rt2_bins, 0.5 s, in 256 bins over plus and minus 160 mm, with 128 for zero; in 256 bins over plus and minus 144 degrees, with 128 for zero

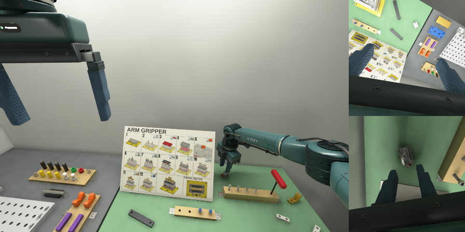R 590 -311 70, 0 0 -100, -98 -22 0, 34. L 325 137 511, 0 0 -100, 0 100 0, 110. Base. Head -6 26. Camera 120 -10 599, 89 -10 -44, -11 -99 0

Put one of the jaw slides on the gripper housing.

0 129 118 107 128 128 129 177 128 128 128 128 128 128 0 128 128 128 128 128
